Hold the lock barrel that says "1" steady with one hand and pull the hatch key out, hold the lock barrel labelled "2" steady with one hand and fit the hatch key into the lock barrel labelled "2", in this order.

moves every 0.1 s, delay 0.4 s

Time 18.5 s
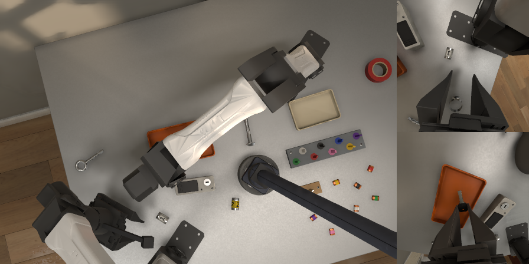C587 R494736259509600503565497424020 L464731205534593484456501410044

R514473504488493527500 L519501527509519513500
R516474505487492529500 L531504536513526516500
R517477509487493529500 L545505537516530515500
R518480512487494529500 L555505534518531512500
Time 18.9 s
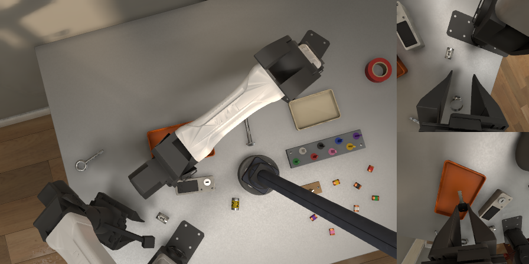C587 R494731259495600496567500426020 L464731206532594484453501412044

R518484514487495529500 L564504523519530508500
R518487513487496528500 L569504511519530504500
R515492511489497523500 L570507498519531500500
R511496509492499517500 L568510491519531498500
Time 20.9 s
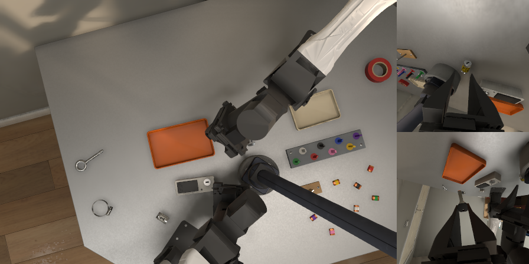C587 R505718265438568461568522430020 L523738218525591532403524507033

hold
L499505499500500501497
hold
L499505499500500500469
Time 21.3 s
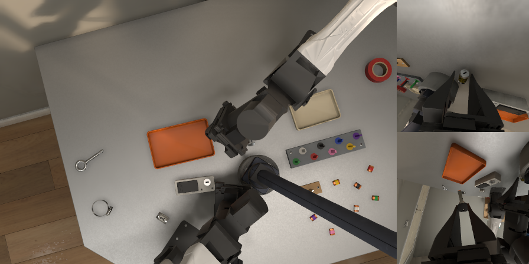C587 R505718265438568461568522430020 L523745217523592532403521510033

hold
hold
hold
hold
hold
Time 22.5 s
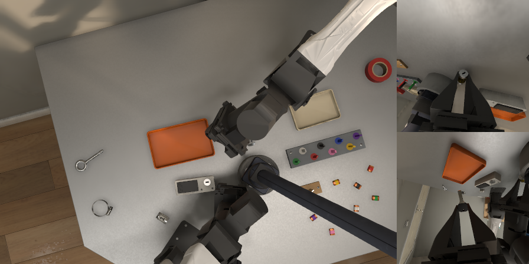C587 R505718265438568461568522430020 L522745216521593530402519509017

L489466537484472476500
L483465542486471474500
L478463546489471472500
L471460547493471471500
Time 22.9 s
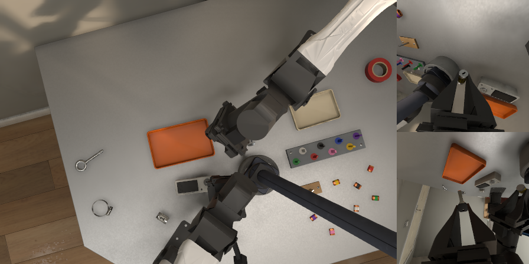C587 R505718265438568461568522430020 L522733222529593524406533489017

R500499500501499502500 L464457546496471471500
R500499494501496505500 L457455542499472471500
R499497487502491509500 L454455537501473473500
R497494475504485515500 L458460529502478477500
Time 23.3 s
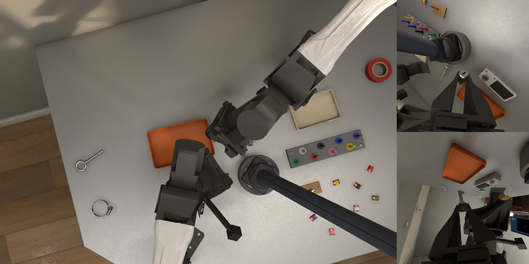C587 R505718265438568461568522430020 L516722236549584523429553454017

R495488465505480521500 L466468521502484482500
R494481460506479527500 L479479512502490488500
R494476461507480530500 L490487506
R494470466508483532500
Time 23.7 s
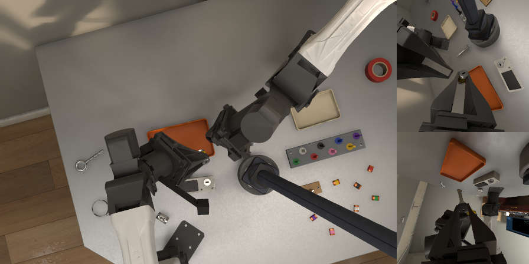C587 R505717262437565457571527435020 L501709249563567540467569436017

R493466472508486532500
R493469481506490529500
R492476489505493523500
R493489498504496515500
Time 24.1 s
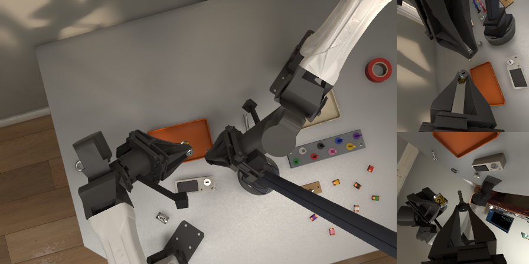C587 R503710249431547445572553455020 L494703253565558548483574435017

R494498503502498508500 L500495502
R497503504
hold
hold
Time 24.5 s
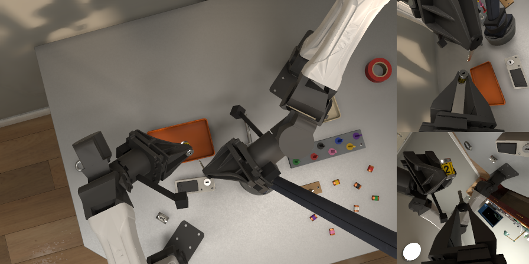C587 R501699243426527438556576467020 L494703253565558549483574435017

hold
R497500504499499502500
R495501506499498502500
R494503508499497503500
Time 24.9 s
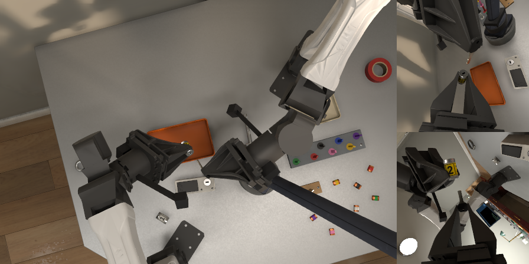C587 R500700243426526438554579469020 L494703253565558549483574435017

R494503508
R495503507499498502500
R497502505499498502500
R498501504
hold
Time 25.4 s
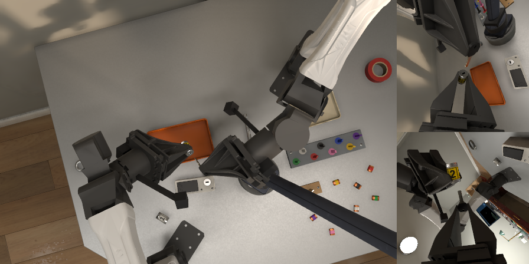C587 R499701245427525436553579470020 L494703253565558549483574435017

hold
R500499501
hold
R499500502499500500500
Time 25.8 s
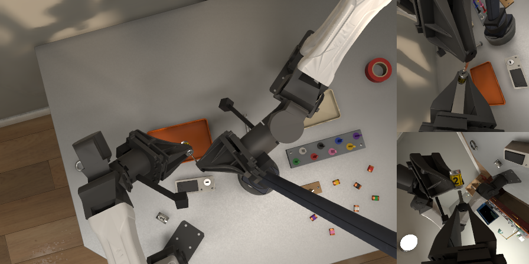C587 R497702246428523434553580470020 L494703253565558549483574435017

R498501502498500499500
R498501502
R499501502498500498500
R499501501
R498502502498501498500
R498503503
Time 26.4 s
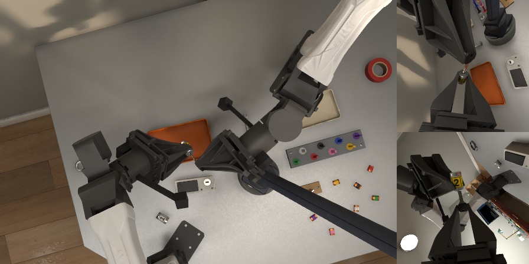C587 R497702247428523434553579470020 L494703253565558549483574435017

R498504504499502498500
hold
hold
R500504505502501500500 L501495501
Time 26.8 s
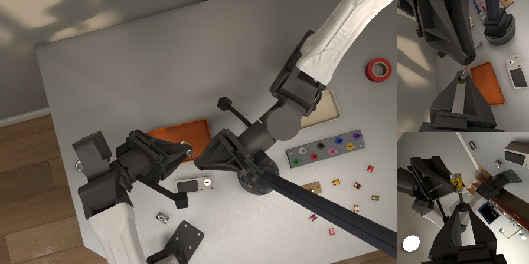C587 R496702247428523434554578468020 L494703253565558549483574435017

R501504507505501501500 L502494501500500497500
R500505509506502501500 L503494500
R499506510505503500500 L503493499499500496500
R499510511505504499500 L504493497499501496500
R499512511505504498500 L505493496499501495500
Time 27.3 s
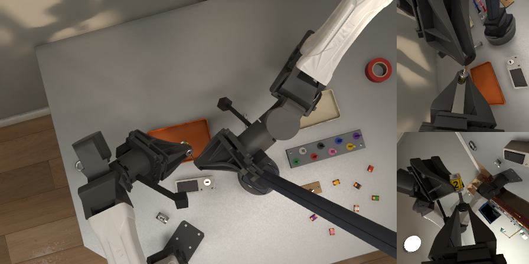C587 R496702247428523434554577467020 L494703253565558549483574435017

R499513511505504497500 L504494497
R500514511505504497500 L504494497
R500514511
hold
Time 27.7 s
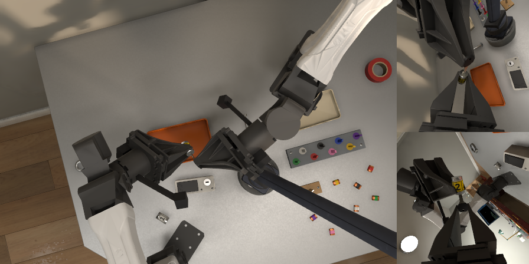C587 R496703248427524436553579470020 L495702252566557548484573434017

hold
R498517513 L505493496499501496500
R497520516504505496500 L507493495499501495500
R495524520505506495500 L507492494499501494500
R495528524507507495500 L508490493499502494500
R495533528509508494500 L511488492498502492500
R496537531511509493500 L513486491498502490500
R496540535513511491500 L515483490498503489500
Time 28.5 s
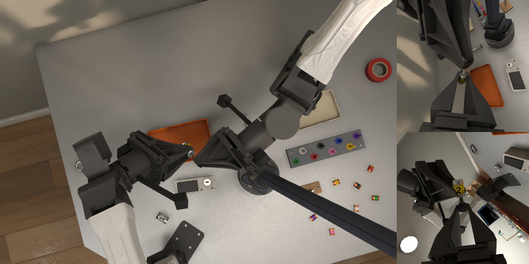C587 R496703249427524436553579470020 L495702252567557547485573434017

R497543538514513490500 L516482489498503488500
R498543537 L517482488
R499541534514512491500 L516483488
R500529522510508493500 L511488491498503492500
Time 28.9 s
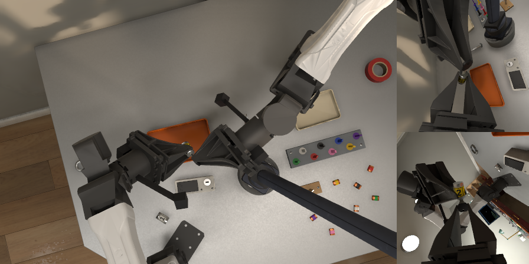C587 R495704250427523435553579469020 L495702252567557548485573433017

R501516511505504496500 L505493495499502496500
R502505503502501499500 L501498499500501498500
R503495497499499501500 L498501501500500501500
R503493496499498502500 L498502501
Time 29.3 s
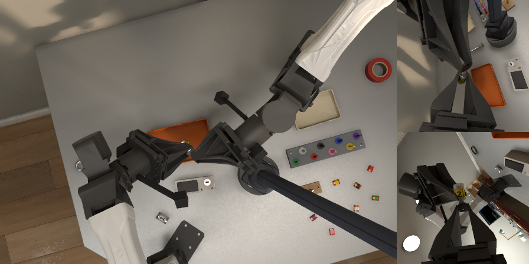C587 R494704251427523436552579469020 L495702253567557548485573434017

L498502501
hold
hold
R499506508502502498500 L503497498500501498500
R498520517505505495500 L507493495499502495500
R498530524508508493500 L510489492498502492500
R497540531511510491500 L514485489497503489500
R497548537514513489500 L517481487497503487500
R498555542516515487500 L520479486497504486500
R499557543517515486500 L520478485497504485500
R501557541518515486500 L520478485
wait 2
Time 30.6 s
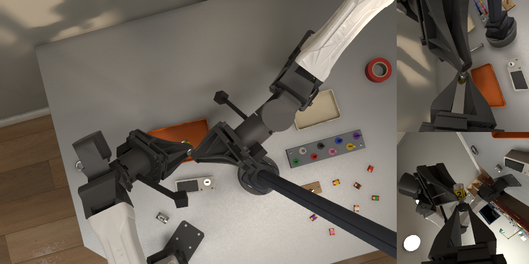C587 R494704252427523435553579468020 L495702253567557548485573434017

R499543530513512489500 L517483488497503488500
R497530521509509492500 L514487492498503491500
R497520513506506494500 L511491494499502494500
R497512507503503497500 L507494496500501496500
R498504503501501499500 L505497498500501498500
R498497499499499501500 L502499501501500499500
R498496499 L502499501501500500500
R498496499499499502500 L502499501
L502499501
hold
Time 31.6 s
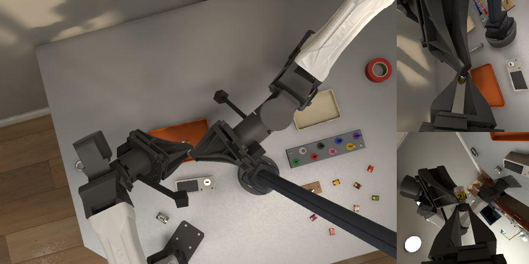C587 R494705252427523436554578467020 L495702253566557548485573434017

R498495499499500502516
hold
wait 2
R499495499
R504493501
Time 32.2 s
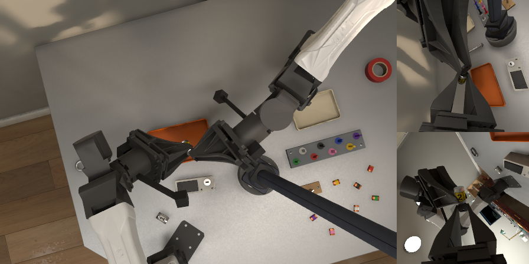C587 R494705252428523435554578467022 L495702253566558548484573434017

R511490506
R519487518500500503500
R524488529501500505500
R521493535503501506500
R515500534504502507500
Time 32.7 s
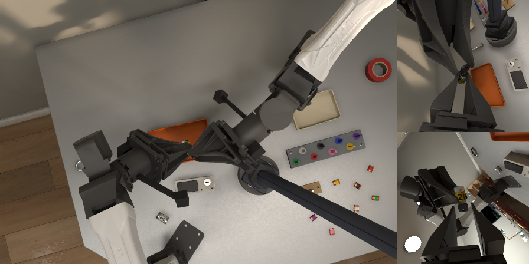C587 R494705252428523435554578467036 L495702253566558548484573434017

R508505526
R504507516503502502500
hold
hold
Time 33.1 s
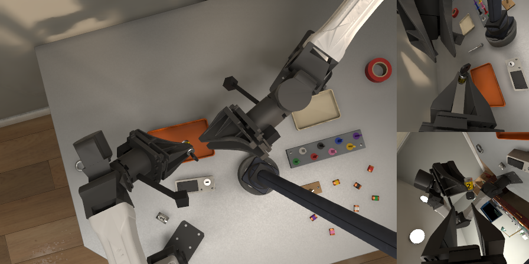C587 R501698259427517434549580466036 L495703253566558548484573434017

R500506503 L510504496500504502500
L519511490499508507500
L533522483499515514500
L542530476499521520500
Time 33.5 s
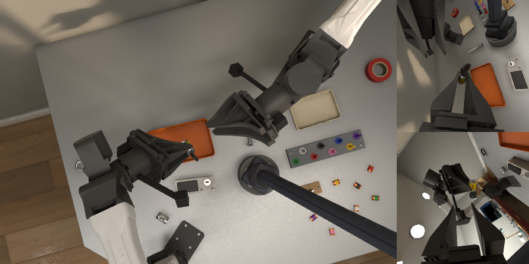C587 R503698265425514435544583467036 L495702253566558548484573434017

L544536469501525524500
L540539464503526526500
L533539460506527527500
L528537458508528527500
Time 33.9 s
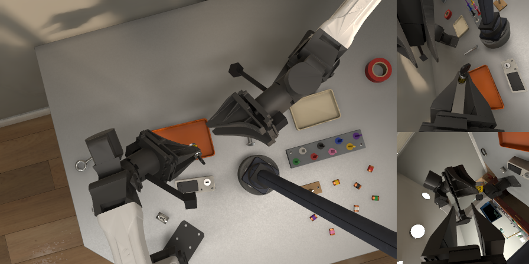C587 R503698265425514436544583467036 L500706251565563542474571434017

L522534458511528526500
L516531459513527525500
L512528462516527524500
L509527465518526522500
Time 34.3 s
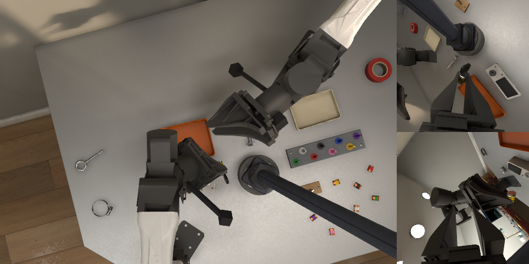C587 R503698265425514436544583467036 L515719239554581524436558449017

L506528473518523517500
L504531481515518513500
L503532489510512507500
L503530495
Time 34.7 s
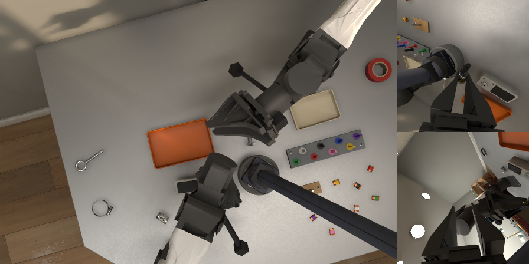C587 R503698265425514436544583467036 L521730225534592521410538481017

L502523498
L501516500
L500509500
hold
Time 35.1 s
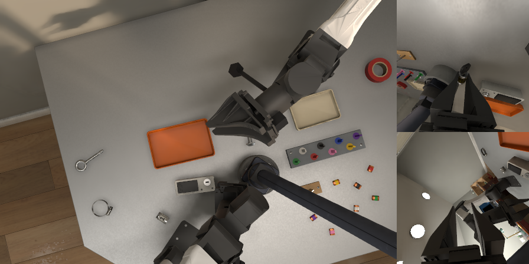C587 R503698265425514436544583467036 L523740217523592530403522508017

hold
L499503500500500501515
hold
hold
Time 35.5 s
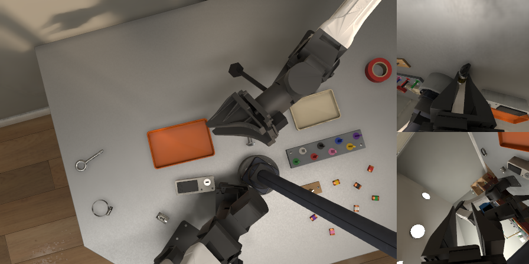C587 R503698265425514436544583467036 L524746217524592532403522510017

hold
L495503499
L495496500
L494487500
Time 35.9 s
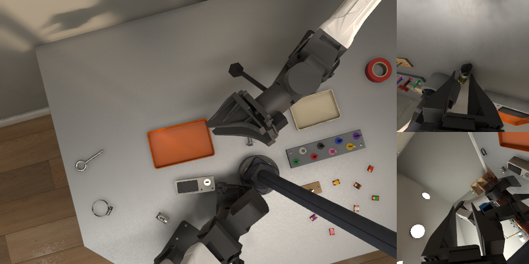C587 R503698265425514436544583467036 L525745217526591532403524510032

L494471499
L496457500
L497455500
L497463499
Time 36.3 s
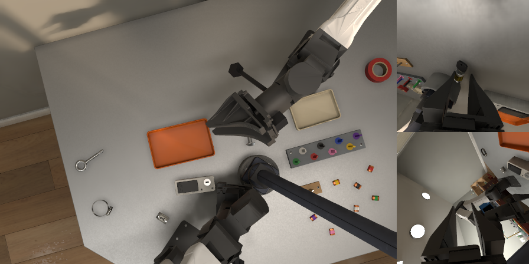C587 R503698265425514436544583467036 L525745217526591532403524510032

L497477498
hold
hold
hold
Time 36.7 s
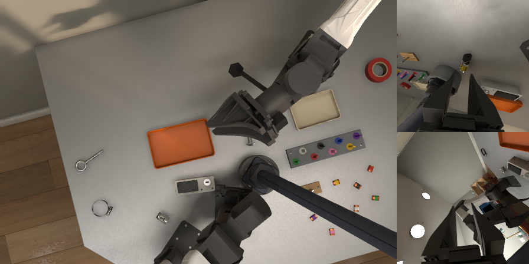C587 R503698265425514436544583467036 L523736216524592530403522510032

hold
hold
hold
hold
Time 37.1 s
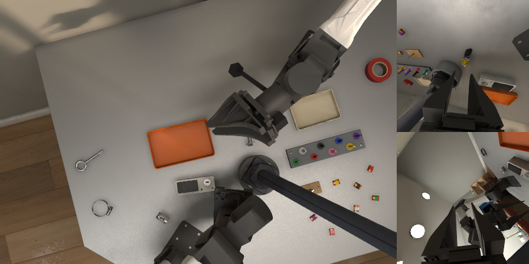C587 R503698265425514436544583467036 L522730215523592530403521510032

hold
hold
hold
hold
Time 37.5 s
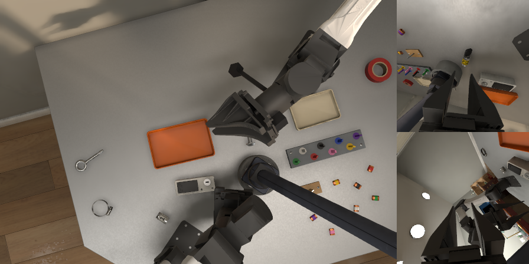C587 R503698265425514436544583467036 L522730215523592530403521510032

hold
hold
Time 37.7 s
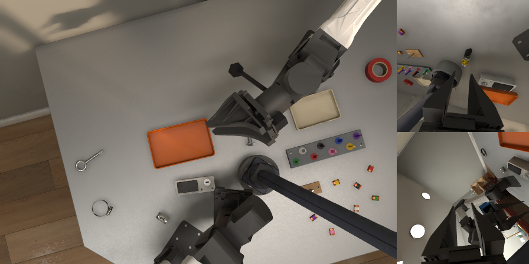C587 R503698265425514436544583467036 L522730215523592530403521510032

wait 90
R500505502
hold
hold
hold
hold
hold
hold
hold
hold
hold
hold
hold
hold
hold
hold
hold
hold
hold
hold
hold
hold
hold
hold
hold
hold
hold
hold
hold
hold
hold
hold
hold
hold
hold
hold
hold
hold
hold
hold
hold
hold
hold
hold
hold
hold
hold
hold
hold
hold
hold
done
